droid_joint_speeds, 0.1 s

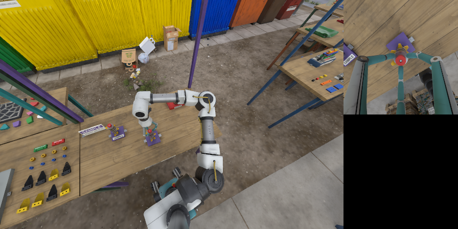R joints 114 35 -95 100 -74 92 49, 488 -60 166, 0 0 -100, -96 -27 0, 36, tips 0 -24 200, 21 12 200, -21 12 199. Torso joints 283. Camera 118 -40 953, 45 -25 -86, -49 -87 0

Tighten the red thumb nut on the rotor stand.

[-0.08, -0.02, 0.12, -0.01, -0.04, 0.09, -2.04, 0.80, 0.000, 0.000, 0.000, 0.000, 0.000, 0.000, 0.000, 0.000, 0.000, -0.003]
